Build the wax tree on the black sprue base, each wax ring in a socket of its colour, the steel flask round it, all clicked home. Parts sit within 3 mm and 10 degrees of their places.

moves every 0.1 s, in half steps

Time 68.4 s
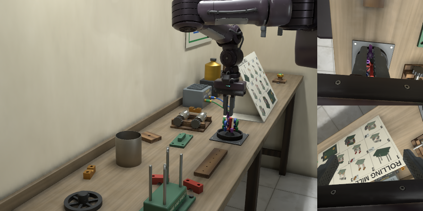C517 R625547658500600500420500440110e698468642 L566612580500600500411500545010e519517525

L545506584e526484615
L537516569e528498589
L527522544502502500500
L513524518
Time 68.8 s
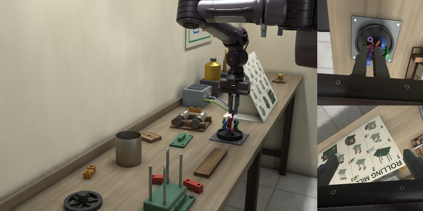C517 R625547658500600500420500440110e698468642 L573616593500600500411500546010e525517545

L502518502
L499508496500500500500
hold
hold
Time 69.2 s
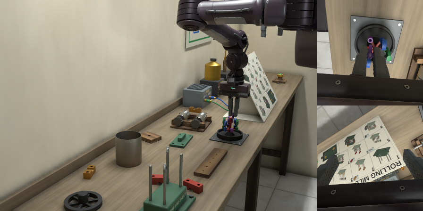C517 R625547658500600500420500440110e698468642 L573618593500600500411500546010e525518546

hold
hold
hold
L499498496
hold
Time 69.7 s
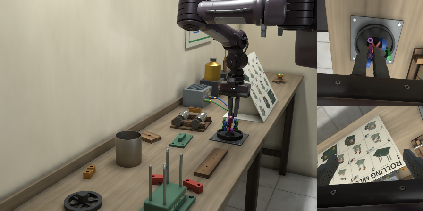C517 R625547658500600500420500440110e698468642 L573618593500600500411500546010e525518546

hold
hold
L500512500
L502524500
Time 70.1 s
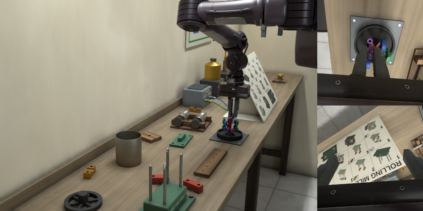C517 R625547658500600500420500440110e698468642 L573619593500600500411500546010e525519546

L502526498
L502522498
L500518498
L500516498
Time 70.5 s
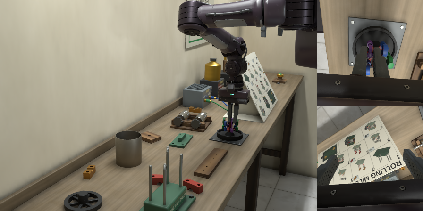C517 R625547658500600500420500440110e698468642 L573625593500600500411500546010e526522547

L502514498
L502514498
L502514498
L502516498
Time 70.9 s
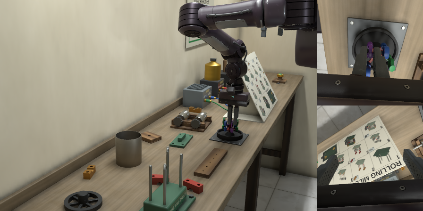C517 R625547658500600500420500440110e698468642 L573627593500600500411500546010e526523548

L500512498
L500506498
L500500498
L502496498
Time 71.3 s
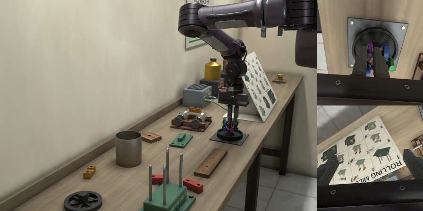C517 R625547658500600500420500440110e698468642 L573627593500600500411500546010e526523547

hold
hold
L502498498500500500510
L502498498500500500507
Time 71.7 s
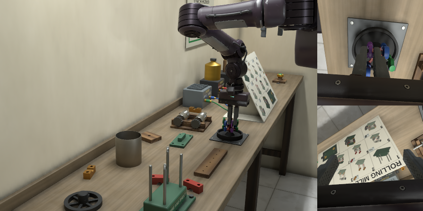C517 R625547658500600500420500440110e698468642 L573627593500600500411500546010e526523547

hold
L502494498
L500480498
L500464498
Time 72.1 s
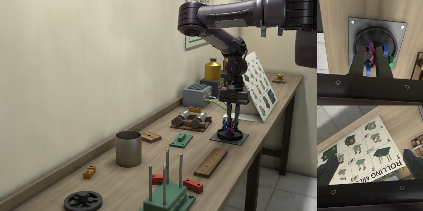C517 R625547658500600500420500440110e698468642 L573624593500600500411500546017e526523547

L500458498e495474497
L499462496e498476498
L502478498e500486502
hold
